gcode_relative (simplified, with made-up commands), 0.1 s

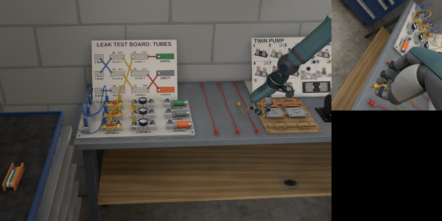R 351 -278 983, -30 -21 -93, 94 -23 -25, 4, tips 15 35 124, 24 53 125, 7 57 126. Base. Camera 809 1040 1797, -5 -85 -52, -100 6 0

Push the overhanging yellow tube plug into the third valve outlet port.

G91 G1 X1.0 Y2.0 Z24.2 A0.7 B0.6 C0.2 S0.0
